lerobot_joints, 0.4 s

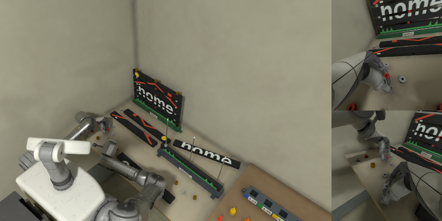R joints 53 1 -81 91 16 -63 93, 477 305 14, -15 38 -91, 93 37 0, 4, tips 17 37 122, 18 66 124, 7 47 71, -11 44 63. L joints 8 36 0 107 38 -67 36, 614 411 14, 10 -39 -92, -97 -26 0, 4, tips 17 -36 122, 19 -66 123, 7 -47 72, -11 -44 63. Torso joints 702. Base. Camera -131 -519 1270, 62 39 -68, 56 -83 4
{"right_j1.pos": 53.3, "right_j2.pos": 0.7, "right_j3.pos": -80.9, "right_j4.pos": 90.5, "right_j5.pos": 16.1, "right_j6.pos": -62.7, "right_j7.pos": 92.6, "right_grip.pos": 4, "right_thumb_x.pos": 17.4, "right_thumb_y.pos": 36.6, "right_thumb_z.pos": 122.4, "right_index_x.pos": 18.3, "right_index_y.pos": 66.3, "right_index_z.pos": 123.7, "right_middle_x.pos": 6.6, "right_middle_y.pos": 47.2, "right_middle_z.pos": 71.5, "right_ring_x.pos": -10.8, "right_ring_y.pos": 44.4, "right_ring_z.pos": 63.4, "left_j1.pos": 7.6, "left_j2.pos": 35.5, "left_j3.pos": 0.0, "left_j4.pos": 106.5, "left_j5.pos": 38.4, "left_j6.pos": -67.4, "left_j7.pos": 35.5, "left_grip.pos": 4, "left_thumb_x.pos": 17.4, "left_thumb_y.pos": -36.4, "left_thumb_z.pos": 121.9, "left_index_x.pos": 18.8, "left_index_y.pos": -66.2, "left_index_z.pos": 123.3, "left_middle_x.pos": 7.1, "left_middle_y.pos": -46.9, "left_middle_z.pos": 71.8, "left_ring_x.pos": -10.6, "left_ring_y.pos": -44.3, "left_ring_z.pos": 63.2, "t1.pos": 701.7, "forward.pos": 0.0, "left.pos": 0.0, "turn_left.pos": 0.0}

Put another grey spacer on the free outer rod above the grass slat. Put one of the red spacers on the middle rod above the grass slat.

{"right_j1.pos": 55.4, "right_j2.pos": 9.9, "right_j3.pos": -76.9, "right_j4.pos": 104.1, "right_j5.pos": 21.1, "right_j6.pos": -68.1, "right_j7.pos": 90.8, "right_grip.pos": 0, "right_thumb_x.pos": 17.4, "right_thumb_y.pos": 39.6, "right_thumb_z.pos": 121.4, "right_index_x.pos": 19.3, "right_index_y.pos": 63.3, "right_index_z.pos": 122.7, "right_middle_x.pos": 6.6, "right_middle_y.pos": 47.8, "right_middle_z.pos": 72.0, "right_ring_x.pos": -10.8, "right_ring_y.pos": 44.5, "right_ring_z.pos": 64.3, "left_j1.pos": 10.1, "left_j2.pos": 33.0, "left_j3.pos": -2.9, "left_j4.pos": 117.0, "left_j5.pos": 31.0, "left_j6.pos": -77.6, "left_j7.pos": 46.6, "left_grip.pos": 1, "left_thumb_x.pos": 17.4, "left_thumb_y.pos": -38.4, "left_thumb_z.pos": 120.9, "left_index_x.pos": 18.8, "left_index_y.pos": -64.2, "left_index_z.pos": 122.3, "left_middle_x.pos": 7.1, "left_middle_y.pos": -47.4, "left_middle_z.pos": 72.7, "left_ring_x.pos": -10.6, "left_ring_y.pos": -45.1, "left_ring_z.pos": 64.3, "t1.pos": 702.0, "forward.pos": 0.0, "left.pos": 0.1, "turn_left.pos": 0.0}
